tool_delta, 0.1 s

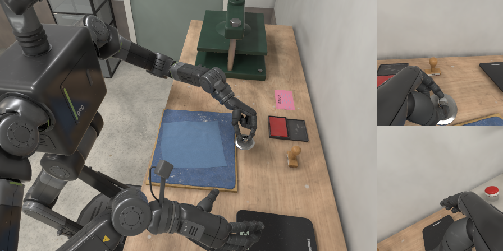R 94 543 260, 65 51 56, 68 -8 -73, 96, tips 15 -12 123, 21 106 124, 4 106 125, -13 107 122, -28 104 102. L 185 696 597, 2 73 -68, -100 8 5, 6, tips 14 -33 124, 15 -63 126, 7 -45 63, -10 -42 56, -22 -41 51. Camera 785, -1 73 68, 100 1 0

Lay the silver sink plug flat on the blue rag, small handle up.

R500500500500500500500 L497560491495500504494t501489497i502511497m500500500r500500500l501501501
